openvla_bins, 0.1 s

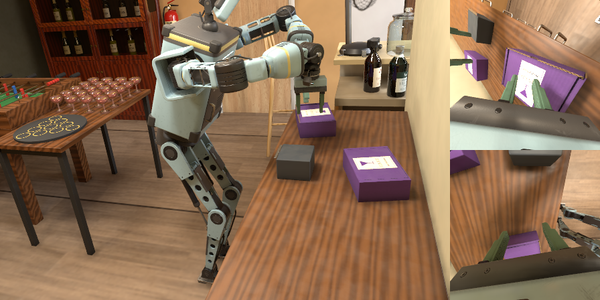R 311 -147 1464, 8 90 43, -99 4 10, 70. L 341 -218 1675, 1 96 -26, 12 26 96, 30. Base. Camera 675, -10 -90 -43

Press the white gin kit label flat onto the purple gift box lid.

128 128 128 128 128 128 161 135 114 132 128 130 129 161 128 128 128
